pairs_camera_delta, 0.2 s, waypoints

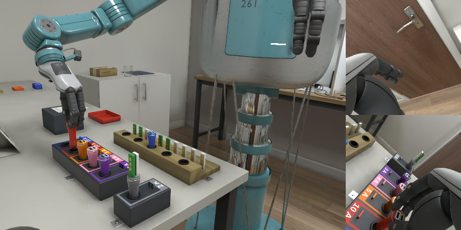R -238 13 614, -2 96 27, 66 21 -72, 13, tips 14 31 124, 25 58 125, 7 61 125. L 207 -112 422, -4 96 28, 39 -24 89, 96, tips 15 12 123, 21 -106 124, 4 -106 125. Base. Camera 313, 4 -96 -28

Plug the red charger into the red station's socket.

R: position x=+1 y=+6 z=+1 rotation rx=+0.2 ry=+1.7 rz=+0.9 grip=-13 thumb thumb_x=+3 thumb_y=+23 thumb_z=-8 index index_x=-4 index_y=-13 index_z=-5 middle middle_x=-1 middle_y=-12 middle_z=-5 | L: position x=+0 y=+0 z=+0 | base forward=+0 left=+0 turn_left=+0.0
